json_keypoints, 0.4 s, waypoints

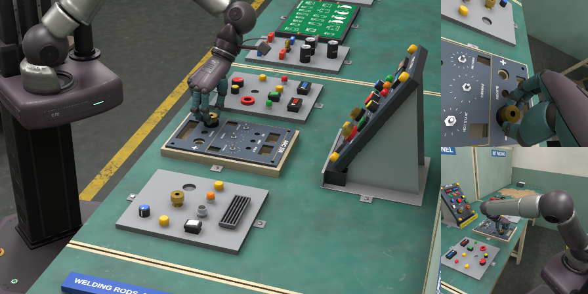R 472 233 50, 2 0 -100, 20 -98 0, 19, tips 14 27 124, 24 62 126, 6 62 125, -10 42 56, -22 42 51. Base. Camera 1744 -600 870, -71 48 -51, 56 83 0
{"arm": {"points": [470.2, 232.6, 169.5, 468.1, 252.2, 49.5, 475.9, 213.5, 49.5], "thumb": [13.9, 27.5, 124.2], "index": [24.1, 61.7, 125.7], "middle": [6.4, 62.2, 124.6], "ring": [-10.0, 42.0, 56.1], "little": [-21.8, 41.9, 51.0]}, "base": [0.0, 0.0, 0.000]}

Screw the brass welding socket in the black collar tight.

{"arm": {"points": [472.1, 234.4, 169.5, 477.2, 246.0, 49.5, 468.2, 223.1, 49.4], "thumb": [19.0, 50.4, 116.2], "index": [21.4, 49.4, 121.1], "middle": [6.0, 54.7, 120.9], "ring": [-10.0, 43.0, 56.1], "little": [-21.5, 41.9, 51.0]}, "base": [0.1, 0.0, 0.000]}
